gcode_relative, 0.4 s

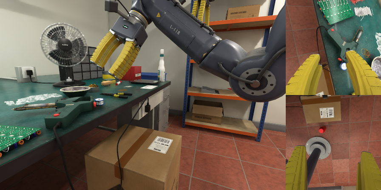R 608 0 1069, 0 0 -100, 43 -90 0, 110. L 531 469 894, 8 57 -82, 82 42 38, 58. Camera 110 579 916, 85 -47 -23, -49 -87 1

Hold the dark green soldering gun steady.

T2 G91 G1 X-2.0 Y63.7 Z6.6 A-11.9 B-1.4 C10.9 S57.5
